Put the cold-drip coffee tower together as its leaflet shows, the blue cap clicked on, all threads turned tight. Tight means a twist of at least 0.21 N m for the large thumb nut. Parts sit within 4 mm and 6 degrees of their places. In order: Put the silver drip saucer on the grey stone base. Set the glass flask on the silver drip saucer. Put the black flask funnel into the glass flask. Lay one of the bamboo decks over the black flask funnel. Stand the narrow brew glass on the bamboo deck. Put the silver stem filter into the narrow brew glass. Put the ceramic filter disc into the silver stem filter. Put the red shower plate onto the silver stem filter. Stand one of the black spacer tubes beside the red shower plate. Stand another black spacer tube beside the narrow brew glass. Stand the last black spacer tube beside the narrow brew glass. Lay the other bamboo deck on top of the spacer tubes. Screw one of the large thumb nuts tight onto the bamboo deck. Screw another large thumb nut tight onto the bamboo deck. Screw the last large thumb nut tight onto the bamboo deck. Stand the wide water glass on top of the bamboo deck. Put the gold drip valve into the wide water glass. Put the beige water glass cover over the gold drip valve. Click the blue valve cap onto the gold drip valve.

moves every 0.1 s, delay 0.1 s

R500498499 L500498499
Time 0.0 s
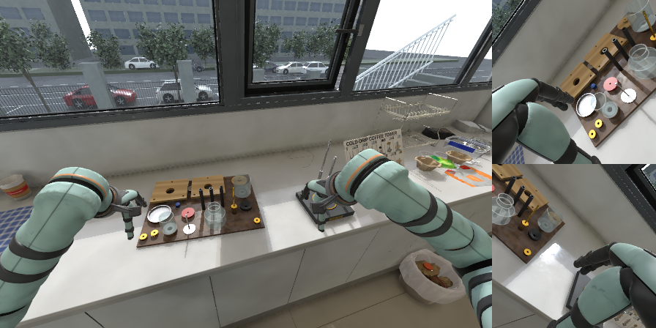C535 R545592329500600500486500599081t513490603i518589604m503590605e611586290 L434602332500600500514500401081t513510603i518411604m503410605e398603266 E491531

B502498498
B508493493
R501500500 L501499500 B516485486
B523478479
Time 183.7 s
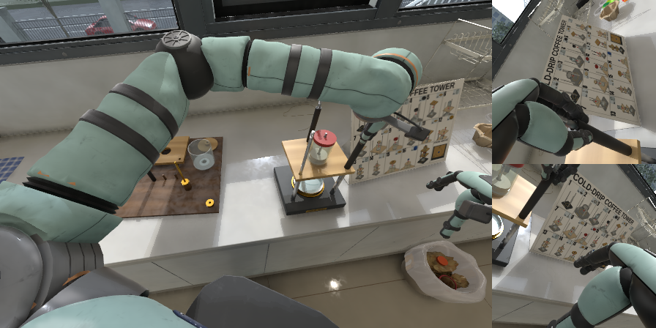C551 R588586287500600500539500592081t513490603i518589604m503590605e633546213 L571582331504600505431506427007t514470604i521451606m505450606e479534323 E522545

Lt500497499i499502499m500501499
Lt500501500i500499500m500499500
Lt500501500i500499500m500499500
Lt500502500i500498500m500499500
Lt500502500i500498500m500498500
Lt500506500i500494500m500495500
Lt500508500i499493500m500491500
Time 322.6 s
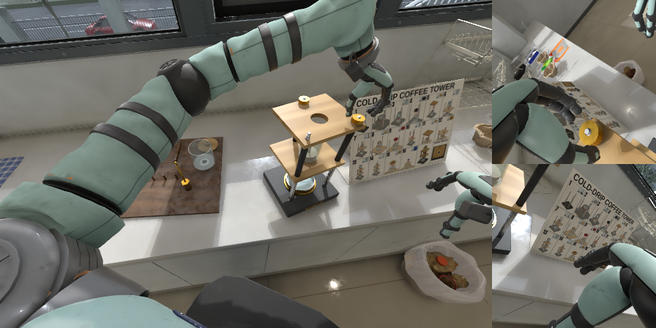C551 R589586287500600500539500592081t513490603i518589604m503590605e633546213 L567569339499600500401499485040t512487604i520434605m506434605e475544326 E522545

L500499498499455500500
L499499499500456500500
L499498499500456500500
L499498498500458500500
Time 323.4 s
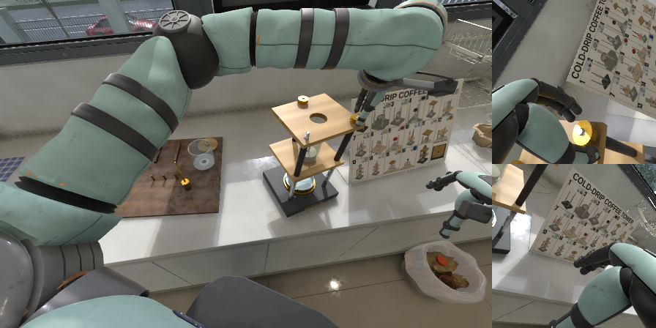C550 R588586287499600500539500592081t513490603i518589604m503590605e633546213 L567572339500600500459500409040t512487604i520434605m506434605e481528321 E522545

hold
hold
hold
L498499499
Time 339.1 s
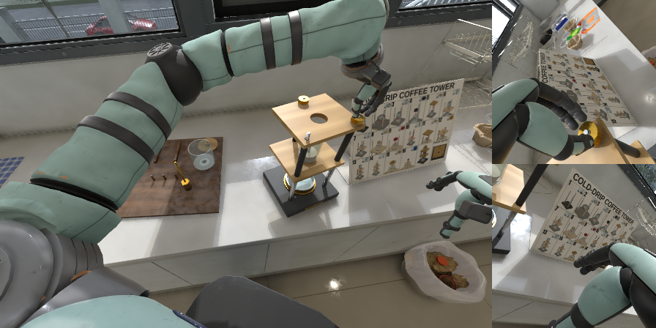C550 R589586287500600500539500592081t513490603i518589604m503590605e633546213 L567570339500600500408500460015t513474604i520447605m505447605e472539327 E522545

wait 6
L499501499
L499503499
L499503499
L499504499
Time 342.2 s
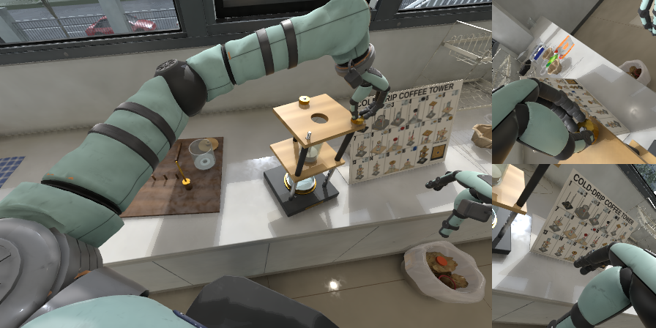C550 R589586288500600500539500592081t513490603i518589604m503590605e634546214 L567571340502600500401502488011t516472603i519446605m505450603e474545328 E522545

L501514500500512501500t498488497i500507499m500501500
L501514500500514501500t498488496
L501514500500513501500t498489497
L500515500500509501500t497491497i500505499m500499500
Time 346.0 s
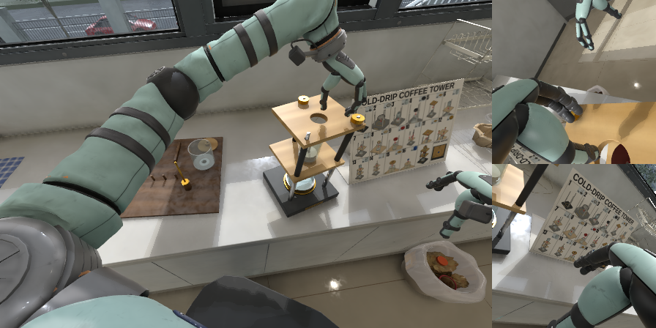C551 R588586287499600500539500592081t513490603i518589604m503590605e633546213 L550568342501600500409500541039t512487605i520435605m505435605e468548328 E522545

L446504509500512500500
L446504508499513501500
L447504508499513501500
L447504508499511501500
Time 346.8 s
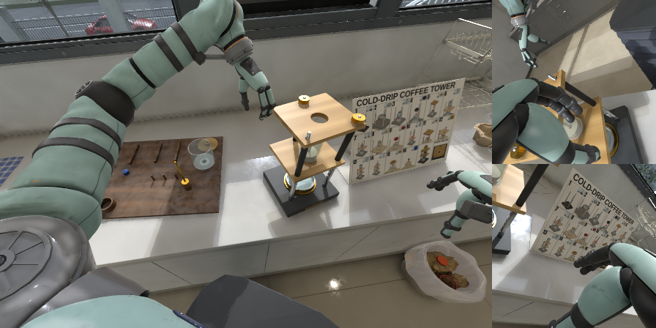C551 R589585287499600500539500592081t513490603i518589604m503590605e633545213 L504573349501600500426501567040t512487605i520435605m505434605e434553329 E522545

L448512499499498500500
L448513497500495501500
L448514496499492501500
L449516494499489501500
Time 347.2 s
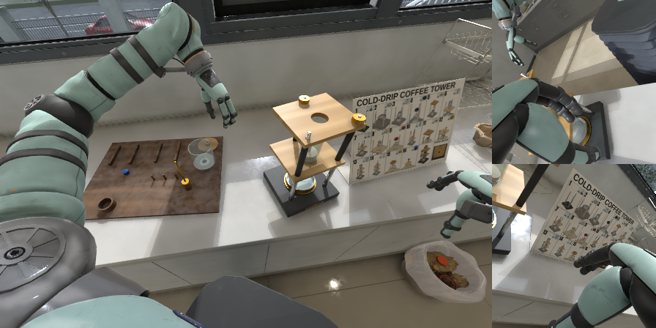C551 R589585287500600500539500592081t513490603i518589604m503590605e633545213 L482579349501600500423501564040t512487605i520435605m505434605e415555322 E522545

L451518492500487501500
L453518491500485500500
L455518490499483500500
L457518489499482501500
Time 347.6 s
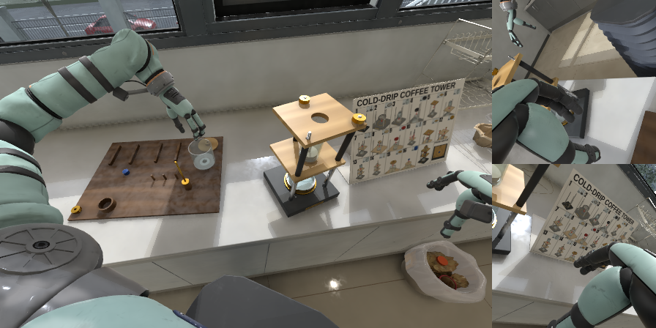C551 R589585287500600500539500592081t513490603i518589604m503590605e634545213 L461587346501600500411501545040t512487605i520435605m505434605e396554308 E522545

L460517490500483501500
L471512493500488500500
L483507495499492500500
L488505496499494501500
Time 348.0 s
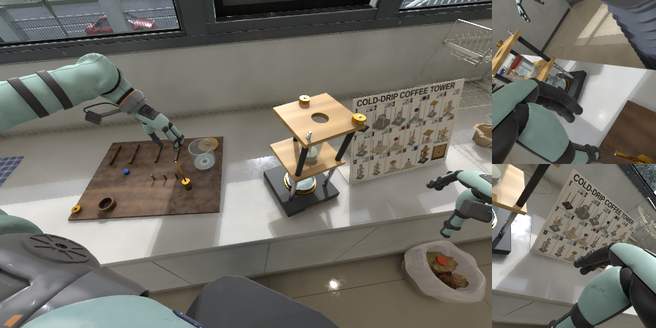C550 R589585287500600500539500592081t513490603i518589604m503590605e634546213 L446594344501600500403501525040t512487605i520435605m505434605e385543293 E522545

L488504496500495501500
L488504496500495500500
L488504496500495500500e499491493
L487505495500495500500e494506491
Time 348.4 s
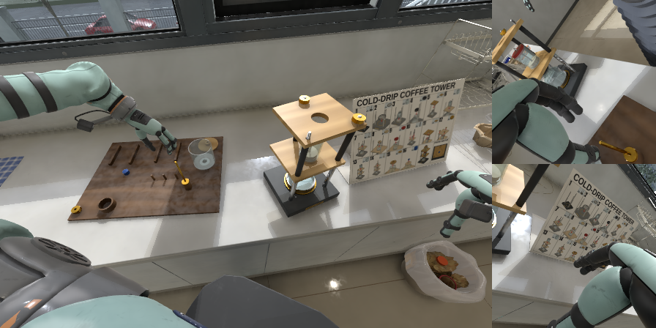C551 R589585287500600500539500592081t513490603i518589604m503590605e634546213 L440596343501600499401501517040t512487605i520435605m505434605e384535288 E522545

L477510492500491500500e482531479
L464515490500485500500
L457515490500482501500
L457517490500482501500
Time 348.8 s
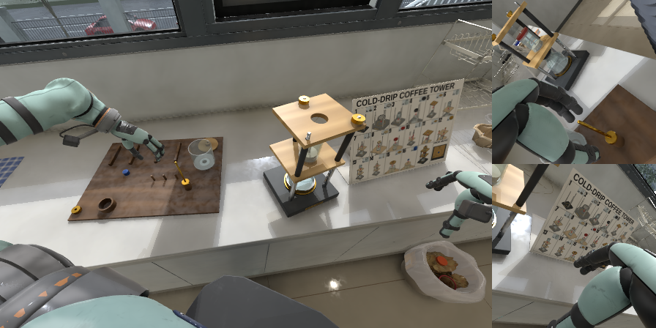C550 R589586287500600500539500592081t513490603i518589604m503590605e634546213 L428602340501600499400501499040t512487605i520435605m505434605e377546279 E522545

L459518490500482501500
L460518490500482501500
L460517490500482501500
L459518490500482501500e497510473
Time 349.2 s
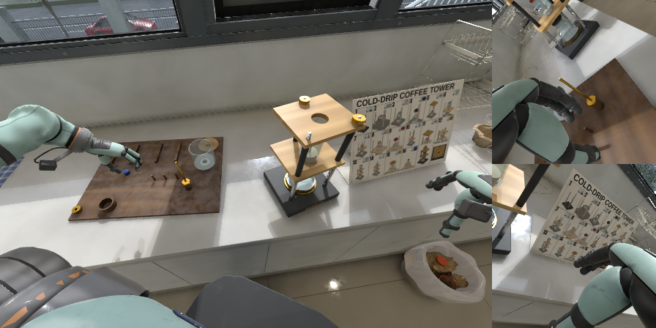C550 R589586288500600500539500592081t513490603i518589604m503590605e634546214 L409611337501600500404501471040t512487605i520435605m505434605e372556264 E522545

L458518490500482500500
L459518490500482500500
L459518490500482501500
L459517490500482501500
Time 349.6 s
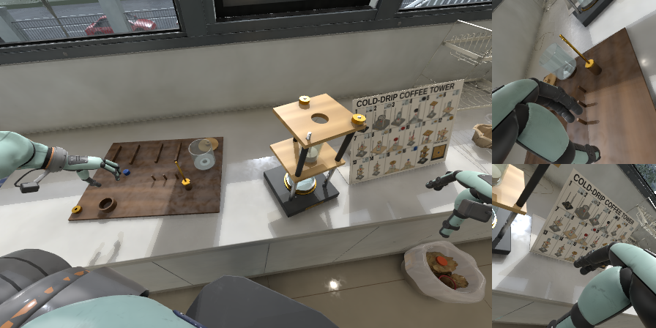C550 R589586288500600500539500592081t513490603i518589604m503590605e634546214 L391619333501600500416501446040t512487605i520435605m505434605e371562253 E522545

L460517490500482501500
L460517490500482501500
L459517491500482501500
L459517491500482501500e502508494
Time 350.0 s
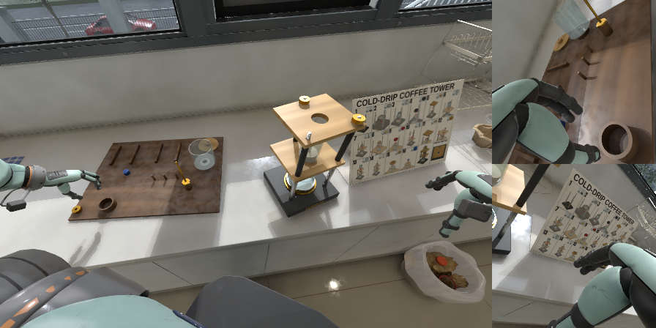C550 R589586288500600500539500592081t513490603i518589604m503590605e634546214 L372628329501600500434500425040t512487605i520435605m505434605e372567246 E522545

L460517491500483501500e502508497
L462516491500483501500e502508498
L471512493500487501500
L481507496500491501500
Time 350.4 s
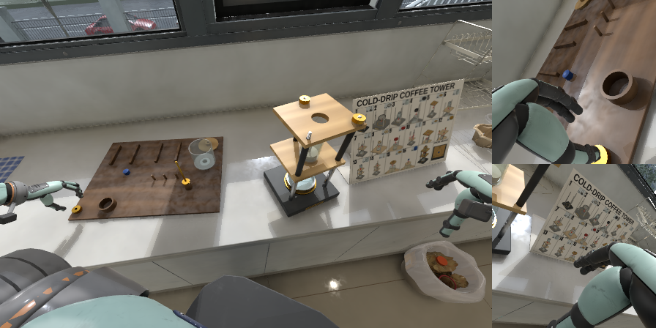C550 R589585288500600500539500592081t513490603i518589604m503590605e634546214 L355636325501600499456500410040t512487605i520435605m505434605e373571244 E522545

L491502498
L498500499
hold
hold
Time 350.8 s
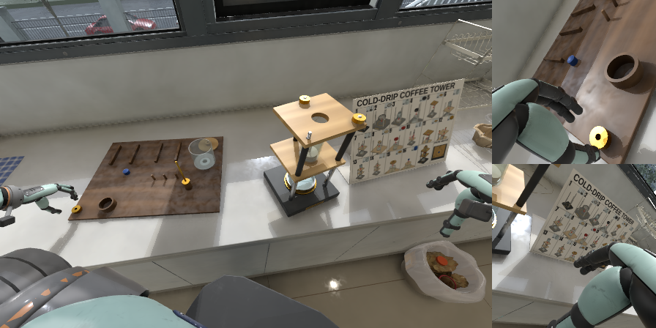C550 R589585288500600500539500592081t513490603i518589604m503590605e634546214 L351637325500600499461500408040t512487605i520435605m505434605e373572245 E522545

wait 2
L501497499
L502497499
hold
L501498499
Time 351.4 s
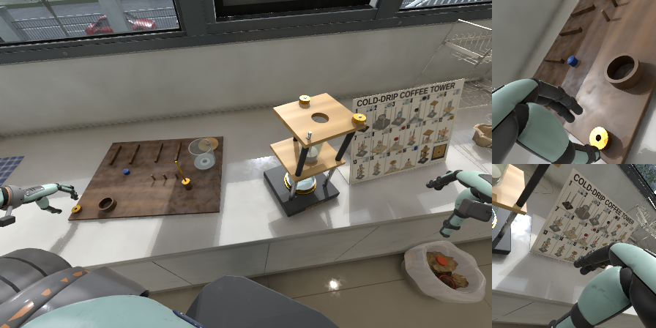C550 R589585288500600500539500592081t513490603i518589604m503590605e634546214 L351637325500600499461499408040t512487605i520435605m505434605e373572244 E522545

hold
hold
L500503500501499500500
L500509501
L500513501
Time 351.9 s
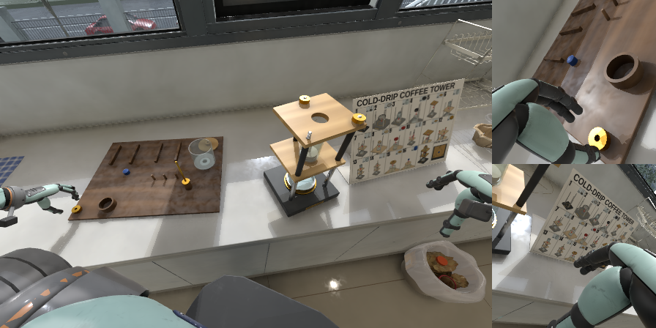C550 R589585288500600500539500592081t513490603i518589604m503590605e634546214 L351639325500600500462500408040t512487605i520435605m505434605e373573244 E522545

L499514500
L500513500
L501510500
L500508499
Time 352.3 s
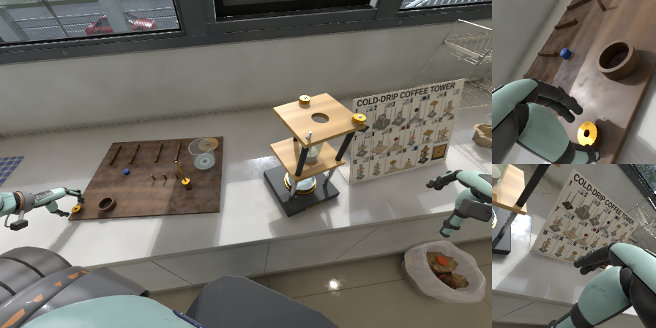C551 R589585288500600500539500592081t513490603i518589604m503590605e634546214 L351645326501600500462500408040t512487605i520435605m505434605e375578246 E522545

L500506499
L500503498
L501500499
hold
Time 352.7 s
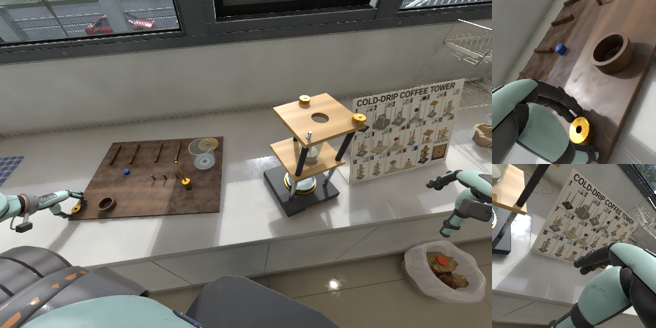C550 R589585288500600500539500592081t513490603i518589604m503590605e634546214 L351648326500600500462500408040t512487605i520435605m505434605e375580247 E522545

hold
Lt500495500i500503500m500503500
Lt500493500i500505500m500505500
Li500505500m500505500
Lt500494500i500506500m500505500
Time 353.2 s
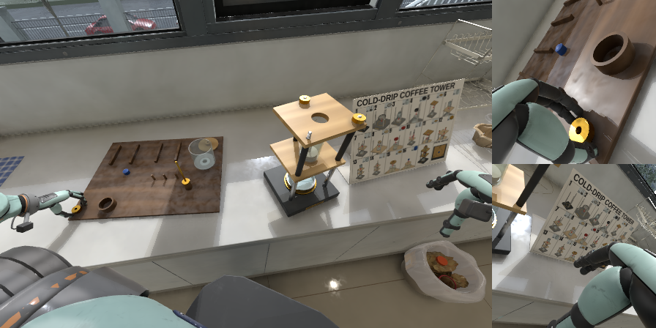C550 R589585288500600500539500592081t513490603i518589604m503590605e634546214 L351648326500600500462500408032t512482605i520438605m505438605e375580247 E522545

Lt500495500i500506500m500505500
Lt500495500i500506500m500505500
Lt500499500m500505500
Lt501495498i499502499m500502499
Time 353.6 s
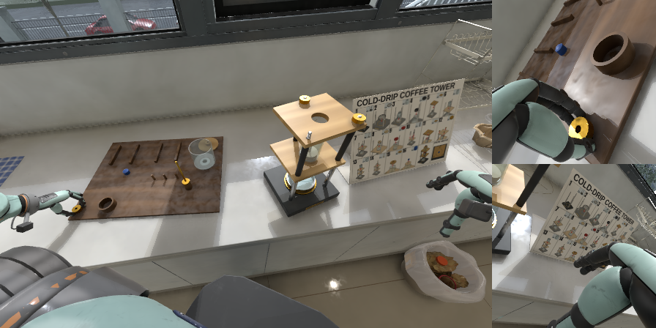C550 R589585288500600500539500592081t513490603i518589604m503590605e634546214 L351648326500600500462500408024t512479605i521443606m505442606e375580247 E522545

Lt501489497i499504499m500503498
Lt502483495i499506498m500505497
Li499507498m500506498
Lt501485496i499508498m500507498
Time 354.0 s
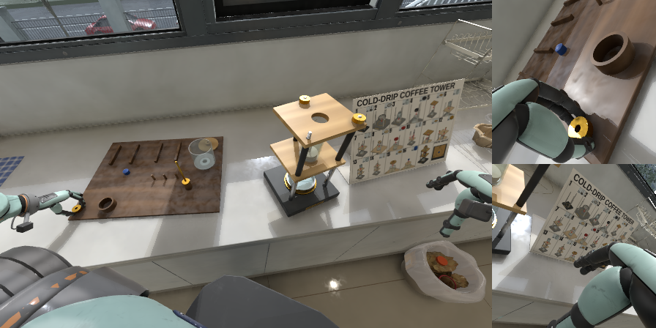C550 R589585288500600500539500592081t513490603i518589604m503590605e634546214 L351648326500600500462500408021t513477604i520444605m505442605e376580247 E522545

hold
hold
L500488499m500508497
L502478499
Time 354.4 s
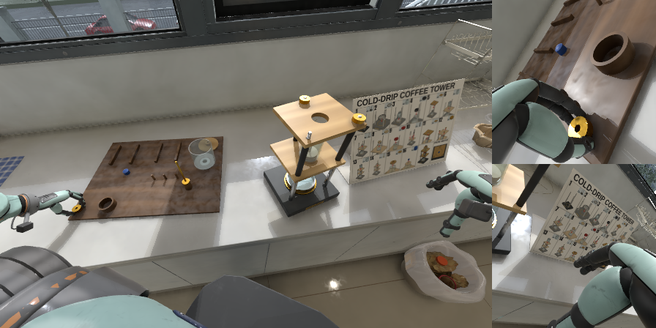C551 R589585288500600500539500592081t513490603i518589604m503590605e634546214 L351648326500600500462500408021t513477604i521444605m505442605e375580247 E522545

L508474501500501500500
L517473504500504500500
L531473508500508500500e495479496
L542475511500511500500e495479500
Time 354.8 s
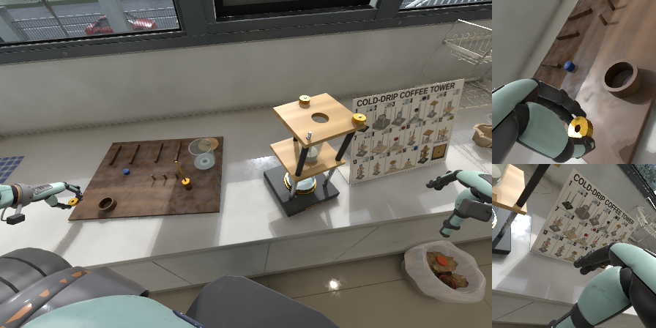C550 R589585288500600500539500592081t513490603i518589604m503590605e634546214 L356637328500600500458500409021t513477604i521444605m505443605e373574245 E522545

L547478513500512499500e496483505
L549480513500513499500
L549480512500513499500
L549481512500513499500
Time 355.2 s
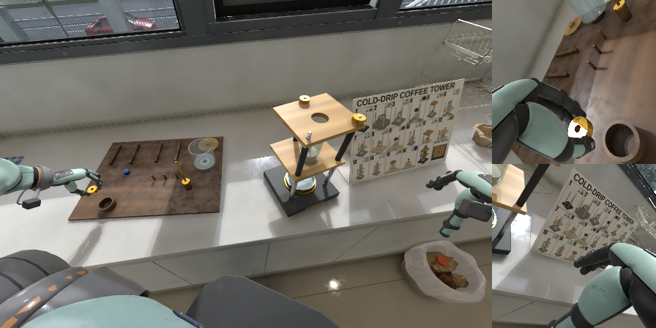C550 R589585288500600500539500592081t513490603i518589604m503590605e634546214 L377628333500600500442500419021t513477604i521444605m505443605e371565246 E522545

L549481513500513499500
L549480513500513499500
L549479513500513499500
L548479514500513499500e502485529
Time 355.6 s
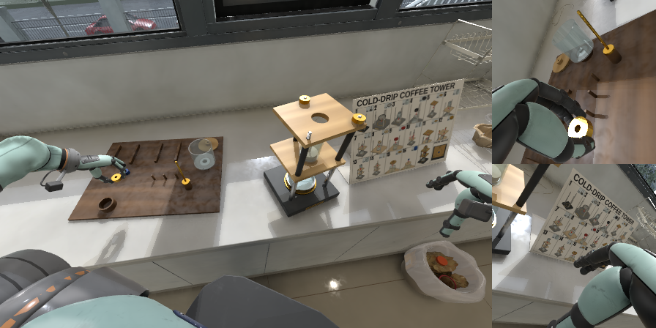C550 R589585288500600500539500592081t513490603i518589604m503590605e634546214 L399621339500600499427500432021t513477604i521444605m505443605e371560254 E522545

L548479514500513499500
L548479514500513499500
L548479514501513499500
L548480514501513499500
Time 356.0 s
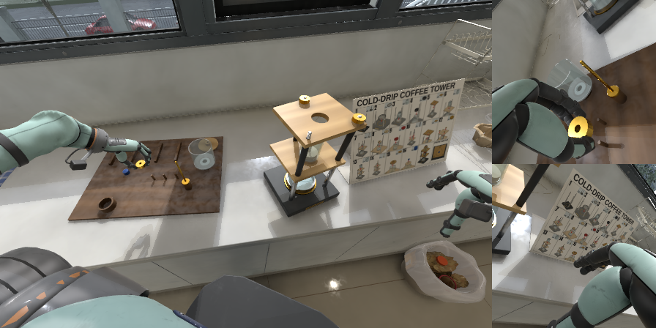C551 R589585288500600500539500592081t513490603i518589604m503590605e634546213 L420612345500600499415500447021t513477604i521444605m505443605e373553267 E522545

L544481513500511499500e515474537
L541482512500510499500
L536483510501510500500
L531483510501508500500e510507523
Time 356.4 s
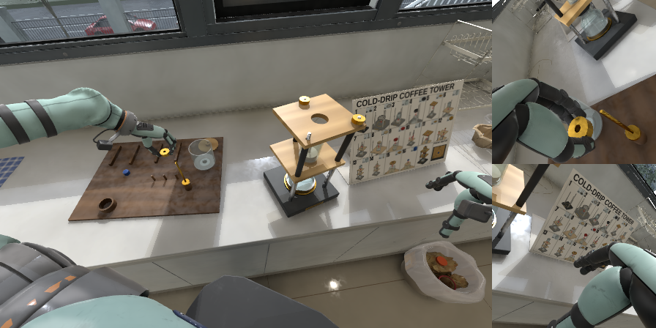C550 R589586288500600500539500592081t513490603i518589604m503590605e634546213 L439606350500600498407500463021t513477604i521444605m505443605e380542283 E522545

L530484509501508499500
L534484509501508499500
L542482509501507499500
L548480506501505499500
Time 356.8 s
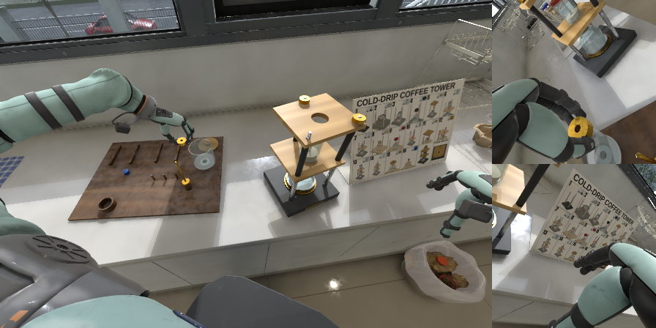C551 R589585287500600500539500592081t513490603i518589604m503590605e634546213 L454599354500600499403500475021t513477604i521444605m505443605e384549293 E522545

L550478503
L550477499500499500500
L549477494500495500500
L548478490501491499500
